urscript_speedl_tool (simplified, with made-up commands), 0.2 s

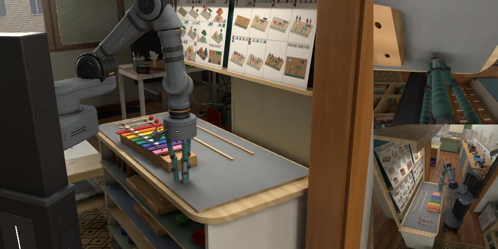R -38 555 1191, 0 100 -1, 98 0 -18, 24. Base. Camera 586, -1 31 95, 100 4 0

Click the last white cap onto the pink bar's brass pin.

speedl(in_tool([0.001, -0.001, 0.020, 0.00, 0.00, 0.00]), a=5)
rq_move(208)
set_base([0.000, 0.000, 0.00])
